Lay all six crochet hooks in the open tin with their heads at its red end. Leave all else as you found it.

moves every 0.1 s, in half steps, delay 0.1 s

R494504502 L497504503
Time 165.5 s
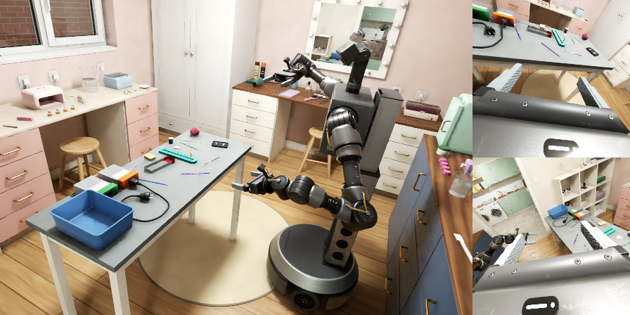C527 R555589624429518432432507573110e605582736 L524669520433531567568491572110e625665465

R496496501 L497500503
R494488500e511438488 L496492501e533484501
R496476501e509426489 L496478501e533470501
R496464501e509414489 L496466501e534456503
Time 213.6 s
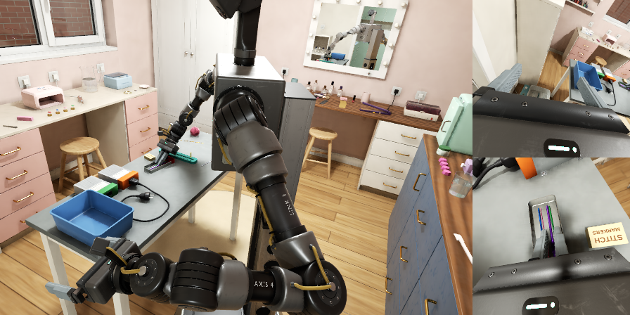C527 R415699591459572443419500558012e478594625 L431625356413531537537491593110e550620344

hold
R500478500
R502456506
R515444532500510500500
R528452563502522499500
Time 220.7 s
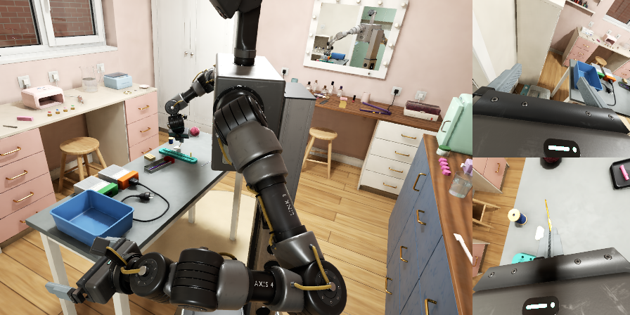C527 R438689644505579561600500491001e477592625 L431625356413531537536491593110e550620344

R479504436499534498500e401506453
R479500439502530499500e396480455
R480498443502528499500e401474453
R480500440500526497500e409474449
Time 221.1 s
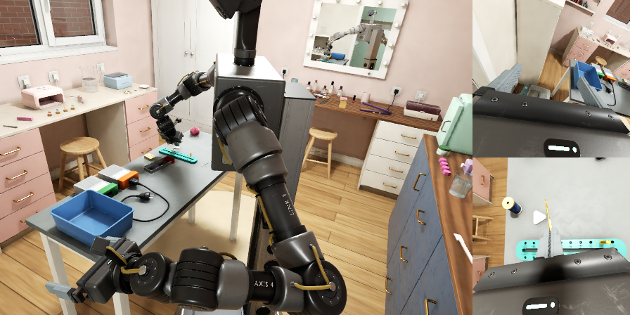C527 R434689632518579559595500469001e460595617 L431625356413531537536491593110e550620344

R473500420499530498500e403480433
R466500400500530500500e397482417
R460500386500528500500e401488406
R459502385500524497500e412492401
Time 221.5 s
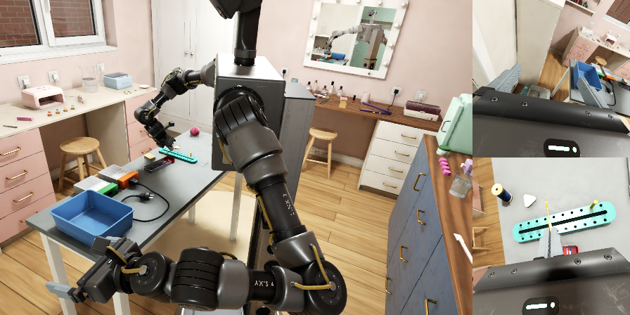C527 R428689615529579554588501452001e441591605 L431625356413531537536491593110e550620344

R465506398499518498500e429496408
R471508414500510500500e442496418
R479508439500506500500e459494437
R486508462e478500459
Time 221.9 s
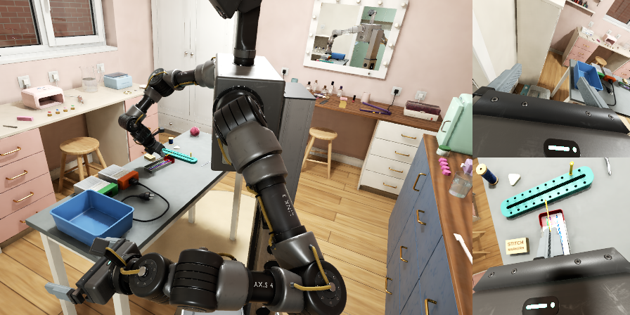C527 R421690597535579551582500443001e426589587 L431625356413531537536491593110e550620344

R490504479
R497504490
hold
hold
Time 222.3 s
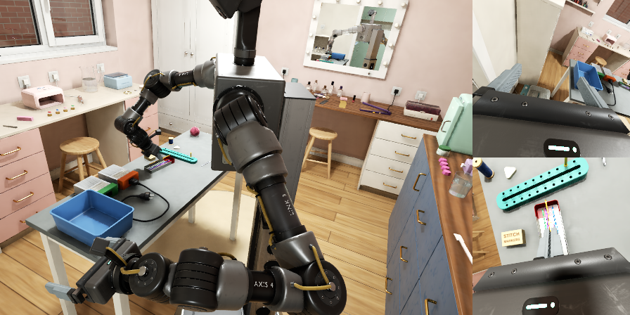C527 R419691593536579550581500442001e423589581 L431625356413531537537491593110e550620344

hold
R500514500495500504500
R500530497494500505500
R502538499494500505500
R499534498495500504500
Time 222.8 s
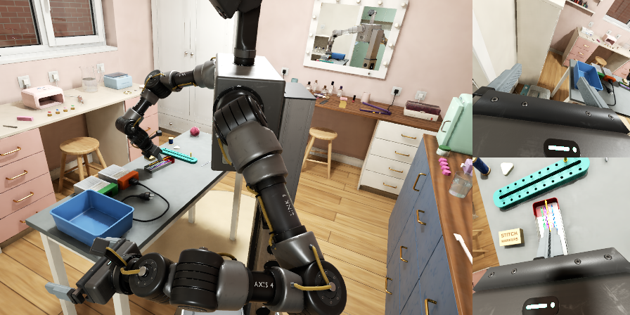C527 R419694592534581548581500442001e424592581 L431625356413531537537491593110e550620344

R499526498
R499516498
hold
hold
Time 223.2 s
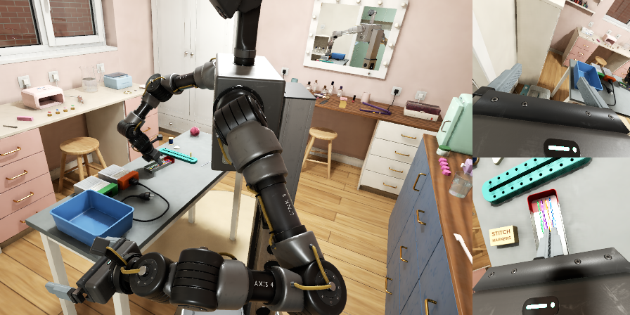C527 R419699592533582547581500442001e424594581 L431625356413531537537491593110e550620344

hold
hold
R500500500500500500511
hold
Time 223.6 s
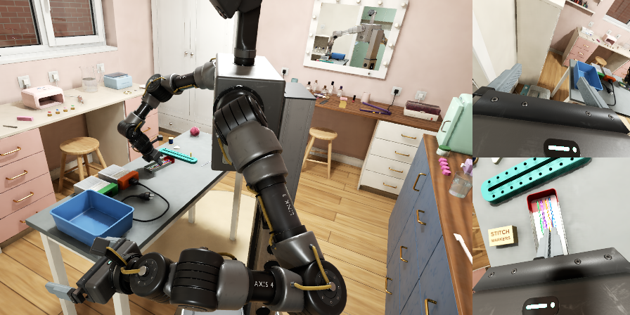C527 R419699592533582547581500442001e425594581 L431625356413531537537491593110e550620344

hold
hold
hold
hold
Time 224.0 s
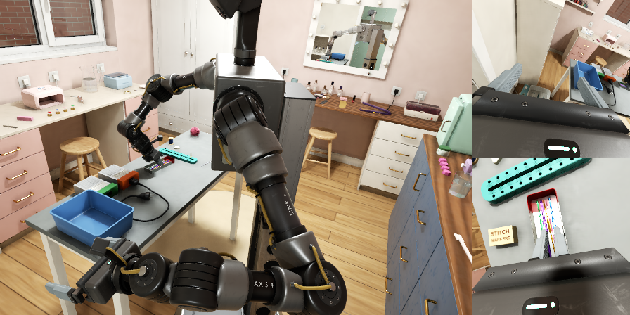C527 R419699592533582547581500442012e425594581 L431625356413531537537491593110e550620344

R501478502
R507456502
R536448511502500499500
R569456522503502497500e517460551
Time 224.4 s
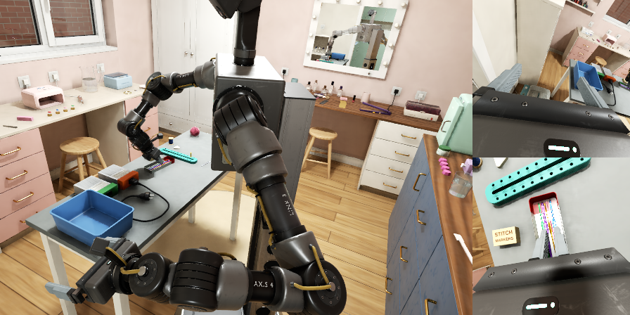C527 R420695592533582547581501442012e425591583 L431625356413531537537491593110e550620344

R598472534505502496500e522466553
R609486538505504496500e529480552
R615496538506504495500
R614498537506504495500
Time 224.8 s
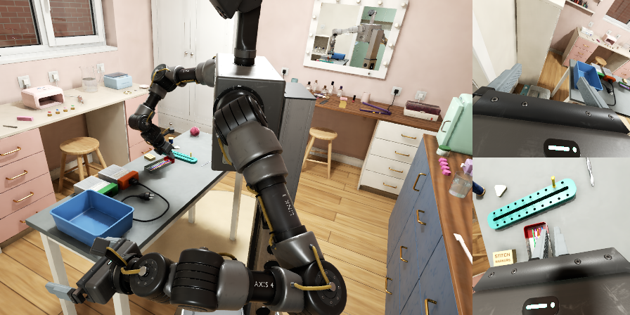C527 R436689597535580549581501441012e429585593 L431625356413531537537491593110e550620344

R616500537505502493500
R615498538505502493500
R615500538506502495500e542510540
R611502537505502496500
